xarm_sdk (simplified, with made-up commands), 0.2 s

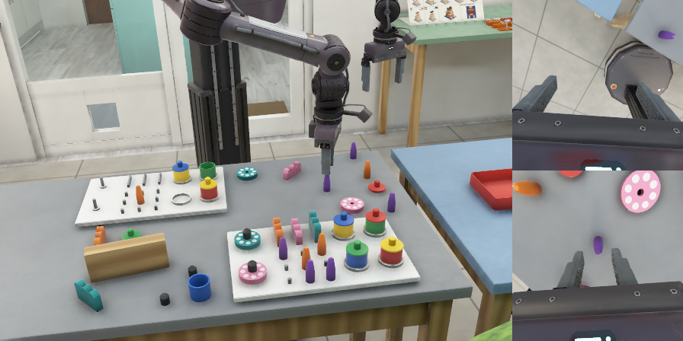R 453 36 72, 0 -1 -100, 70 -71 0, 38. L 282 351 173, 0 0 -100, 0 -100 0, 110. Base. Camera 1392 -647 686, -78 40 -47, 48 87 -5
right.set_servo_cartesian([453.0, 36.0, 72.4, 179.9, 0.4, 44.5])
right.set_gripper_position(293)
left.set_servo_cartesian([282.0, 350.8, 172.8, 179.7, -0.3, 0.0])
left.set_gripper_position(850)
base.move(0.0, 0.0, 0.0)

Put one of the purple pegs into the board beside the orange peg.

right.set_servo_cartesian([453.4, 35.2, 71.9, 179.9, 0.0, 44.5])
left.set_servo_cartesian([282.0, 350.2, 173.1, 179.8, -0.2, 0.0])
base.move(-0.1, -0.1, 0.0)
